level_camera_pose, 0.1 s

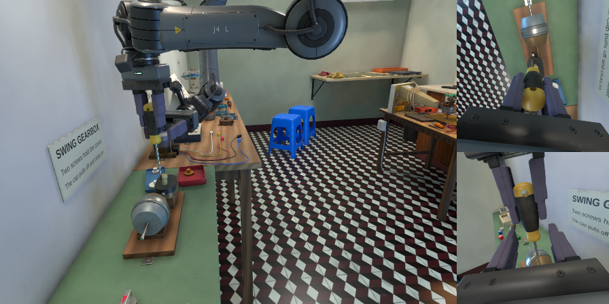R -173 182 640, -32 5 -95, -95 -1 32, 52. L -180 147 619, 0 100 0, -94 0 33, 30. Base. Camera 409, -2 35 94, 100 4 0
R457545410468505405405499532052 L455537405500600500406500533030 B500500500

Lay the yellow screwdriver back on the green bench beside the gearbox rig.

R455546406468506405405499532052 L455537405500600501406500533000
